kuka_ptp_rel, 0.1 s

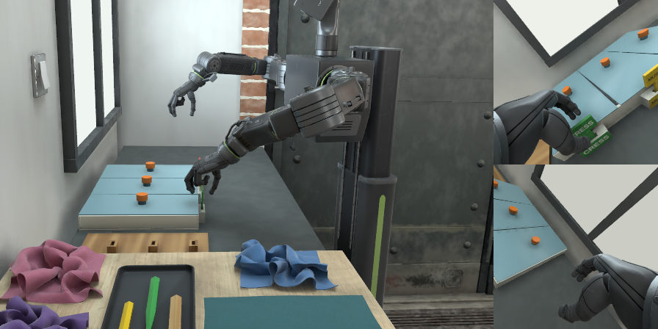R joints 90 102 -84 126 80 -59 22, 410 -399 203, 0 1 -100, 99 10 0, 49, tips 13 9 104, 20 71 106, 6 71 105, -9 34 55, -18 33 50. L joints 90 57 -116 135 24 -58 95, 439 127 82, 9 -16 -98, -98 17 -12, 37, tips 13 -15 104, 20 -64 105, 6 -65 105, -8 -34 54, -18 -33 49. Torso joints 693. Base. Camera 695 1467 501, -26 -93 -25, -96 26 3

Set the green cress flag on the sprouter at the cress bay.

R: GRIP(79.4)
R: SET_thumb({thumb_x 0.0, thumb_y -4.9, thumb_z -0.9})
R: SET_index({index_x 0.0, index_y 5.3, index_z -0.9})
R: SET_middle({middle_x 0.0, middle_y 5.8, middle_z 0.1})
L: PTP_REL {A1 1.49, A2 0.49, A3 0.70, A4 0.81, A5 2.30, A6 -0.47, A7 -0.99}
L: GRIP(65.9)
L: SET_thumb({thumb_x 0.0, thumb_y 5.7, thumb_z 0.1})
L: SET_index({index_x 0.0, index_y -6.2, index_z 0.1})
L: SET_middle({middle_x 0.0, middle_y -5.0, middle_z 0.1})
